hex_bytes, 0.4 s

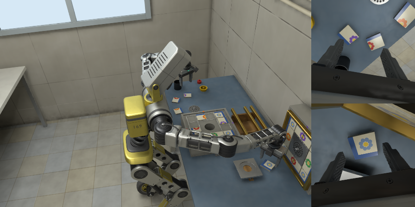R 524 1117 893, -1 100 0, 68 0 -73, 74. L 140 999 1524, 0 100 0, -83 0 -56, 74. Base. Camera 1161, -5 61 79, 100 8 0

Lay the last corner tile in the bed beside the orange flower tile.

806818866800800800534800800800800800800543800800800
